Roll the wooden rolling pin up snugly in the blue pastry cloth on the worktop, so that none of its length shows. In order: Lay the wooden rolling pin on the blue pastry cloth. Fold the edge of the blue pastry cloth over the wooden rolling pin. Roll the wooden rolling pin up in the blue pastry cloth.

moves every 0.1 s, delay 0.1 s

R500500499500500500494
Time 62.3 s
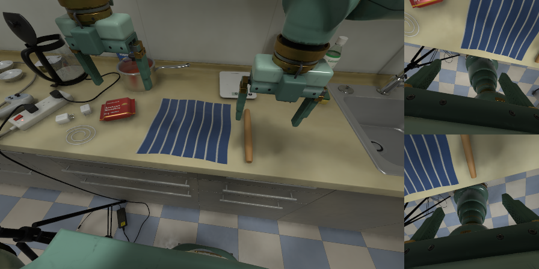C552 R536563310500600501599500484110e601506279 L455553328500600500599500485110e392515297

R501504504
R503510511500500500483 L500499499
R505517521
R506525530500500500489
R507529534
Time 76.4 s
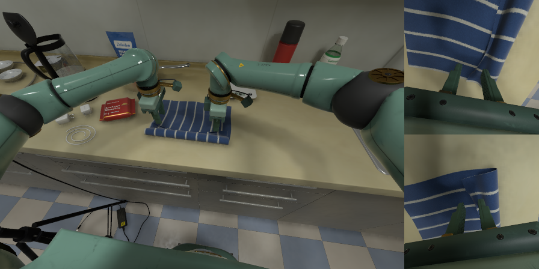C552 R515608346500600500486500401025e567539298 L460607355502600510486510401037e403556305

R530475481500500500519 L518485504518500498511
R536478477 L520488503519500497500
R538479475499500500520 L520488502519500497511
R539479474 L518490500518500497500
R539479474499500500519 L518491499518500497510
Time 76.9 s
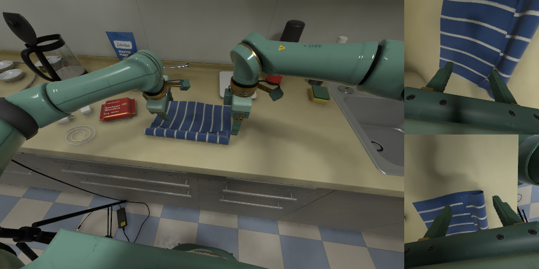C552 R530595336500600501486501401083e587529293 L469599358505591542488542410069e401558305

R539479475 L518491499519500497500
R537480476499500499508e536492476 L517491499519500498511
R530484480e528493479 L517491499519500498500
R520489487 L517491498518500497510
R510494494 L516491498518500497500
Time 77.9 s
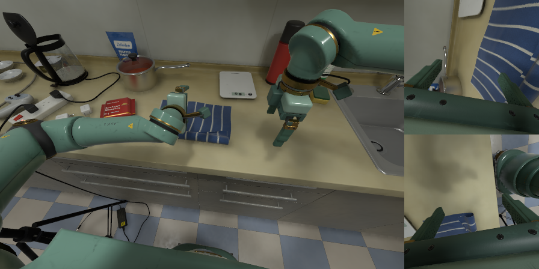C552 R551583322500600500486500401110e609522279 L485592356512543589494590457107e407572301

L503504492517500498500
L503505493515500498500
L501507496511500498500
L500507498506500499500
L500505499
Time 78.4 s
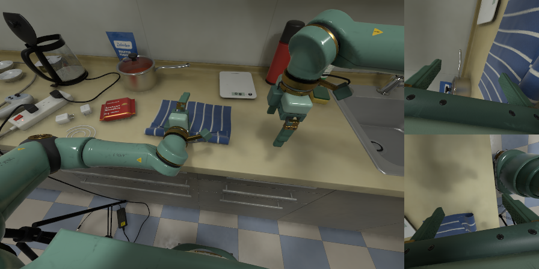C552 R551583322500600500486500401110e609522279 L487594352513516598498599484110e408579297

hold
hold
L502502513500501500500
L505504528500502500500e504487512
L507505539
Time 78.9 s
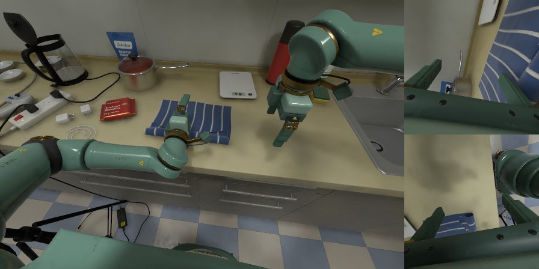C552 R551583322500600500486500401110e609522280 L487596354514514598498599486109e408579298

L507505545
L507505547499501500500
L507504545e516487514
L504502529e511490510
L501498510
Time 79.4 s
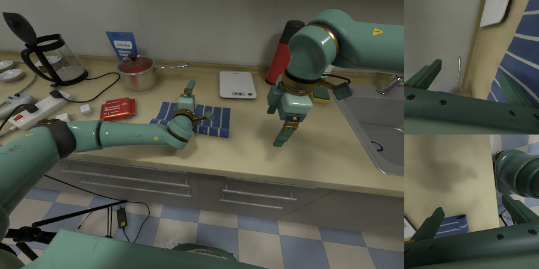C552 R551583322500600500486500401110e609522279 L491597377515514598498599486109e415572305

L498488494
L497480483
L494481467
L493487457e484506489
L494493470
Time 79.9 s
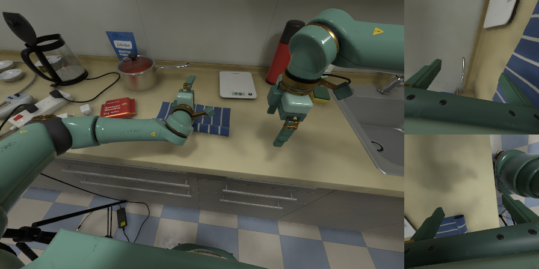C552 R551583322500600500486500401110e609522279 L490592372516515598498599485110e412571304

L498497488
hold
hold
L500510494500503500500
L501519492500505500500
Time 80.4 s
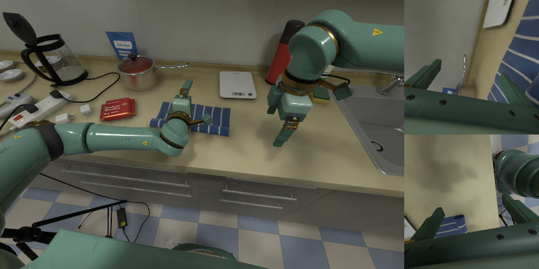C552 R551583322500600500486500401110e608522279 L489590364516514598498599486110e409572302

L503516505500504500500
L506507524e508493508
L509504539e516489514
L511505548e521489515
L511505551e525490515
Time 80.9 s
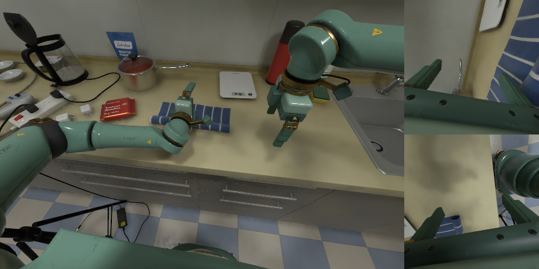C552 R551583322500600500486500401110e609522280 L491596372521514597497599486108e412571304

L510505547e526491513
L507502531
L503498511
L499489493
L496480482501500500500
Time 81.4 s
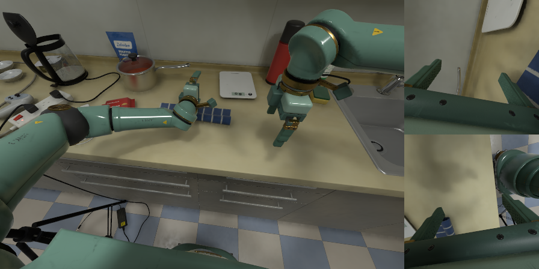C552 R551583322500600500486500401110e608522279 L495597391521515597497599485110e421567309

L492481469
L491487460e478502491
L494493471
L498497489
L500499499
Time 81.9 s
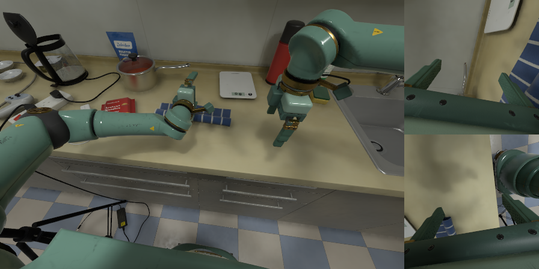C552 R551583322500600500486500401110e609522280 L492590377521514597497599486110e413567307

hold
L500501498
L498510492500498500500
L498518490500497500500
L500515504
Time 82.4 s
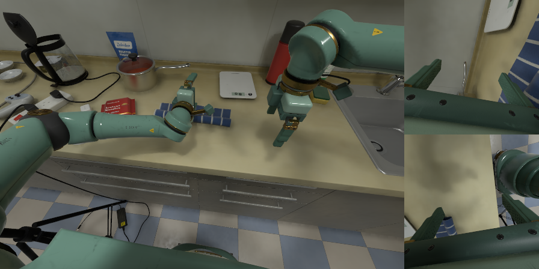C552 R551583322500600500486500401110e609522279 L492592375520514597497599486110e413568306

L504507523500499500500
L507504539e520491512
L509505548e526489514
L510506552e531490513
L509505549e532492510
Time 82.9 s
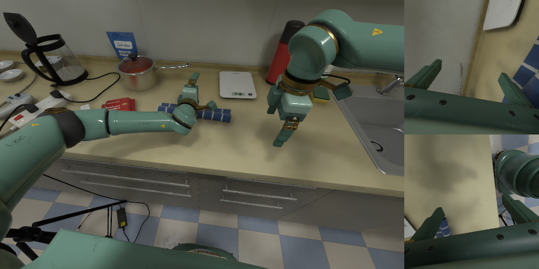C552 R551583322500600500486500401110e609522280 L494596389517514597497599486109e421567309

L505503531
L502499510
L499490493
L496481482
L494481468
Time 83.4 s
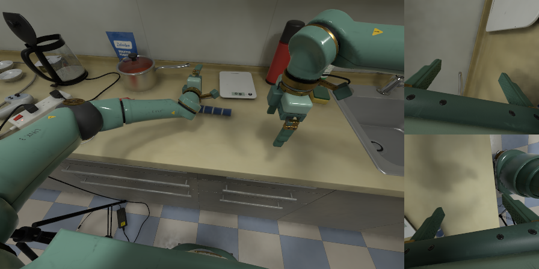C552 R551583322500600500486500401110e609522279 L497596401518515597497599485110e428565312

L492486459e473501493
L494492470
hold
L500500499
hold
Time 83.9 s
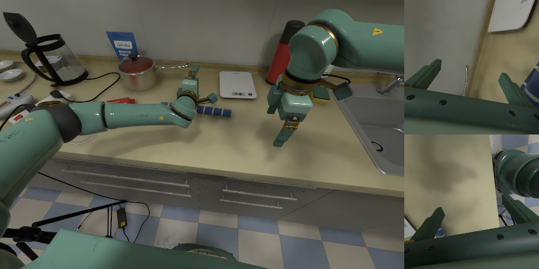C552 R551583322500600500486500401110e609522280 L494590388518514597497599486110e419565310

hold
hold
L500510497500501500500
L501519497500502500500
L503516509500502500500
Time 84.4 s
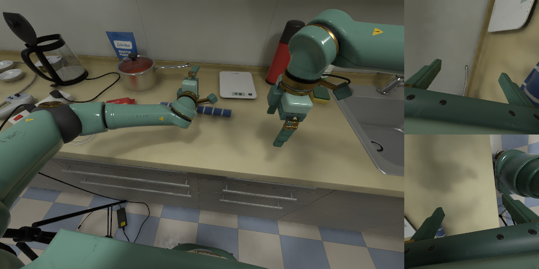C552 R551583322500600500486500401110e609522279 L494591387518514597497599486110e419565309

L506506525
L509504537e525492509
L509504541e530491510
L506503528
L502499510
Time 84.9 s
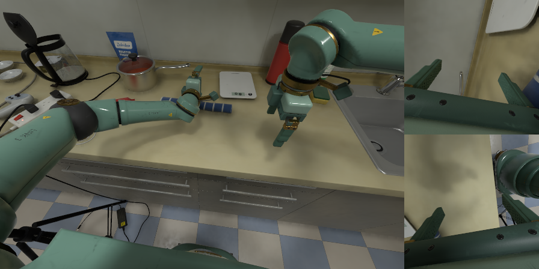C552 R551583322500600500486500401110e609522280 L497596401520514597497599486109e428564312

L499490496
L497482489
L496483481
L495489476
L496495483
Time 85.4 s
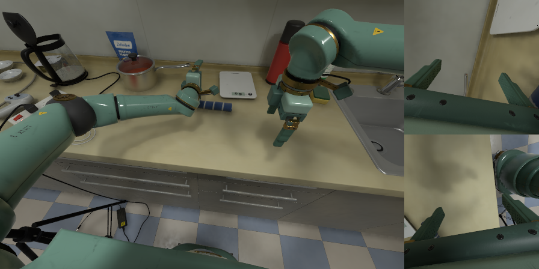C552 R551583322500600500486500401110e609522279 L497591399520515597497599486110e425562312

L499498493
hold
hold
hold
L499492496500500500488
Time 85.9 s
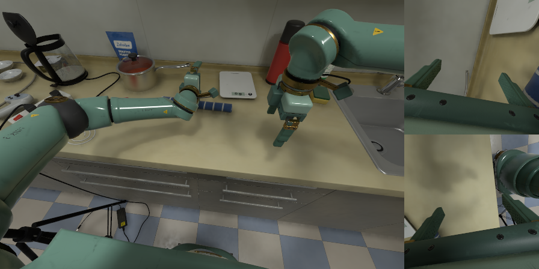C552 R551583322500600500486500401110e609522279 L496590395520515597497599486110e422563311

L498485491500500500471
L493475483e484488499
L488470476500500500512
L480468471
L473470468501500500520
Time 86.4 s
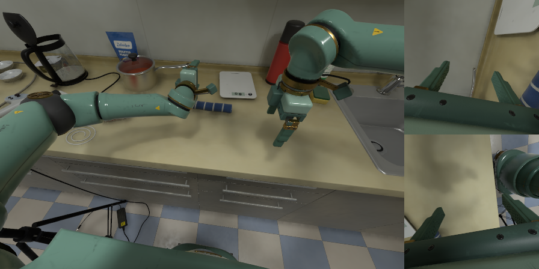C552 R551583322500600500486500401110e609522279 L493581388520515597497599486085e416559311

L470471466
L470473467500500500505e465487485
L476478474e473487487
L484485482e482493490
L492493491e492496495
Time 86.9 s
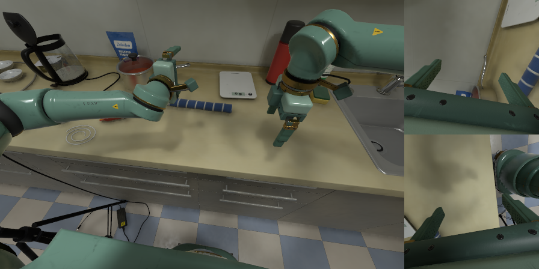C552 R551583322500600500486500401110e609522279 L480567372520515597497599486110e398553304

L497498497
hold
hold
hold
hold
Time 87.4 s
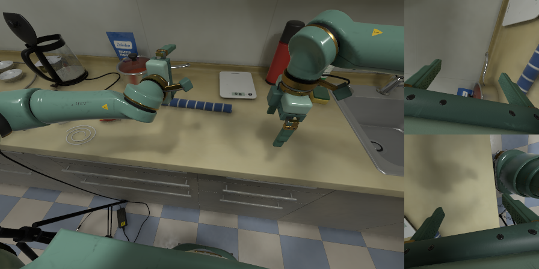C552 R551583322500600500486500401110e609522279 L477565370520515597497599486110e396552302

hold
hold
hold
hold
hold
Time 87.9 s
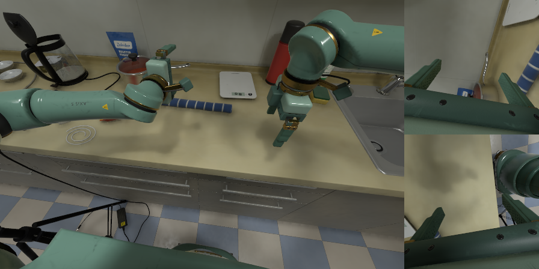C552 R551583322500600500486500401110e609522279 L477565370520515597497599486110e396552302

done
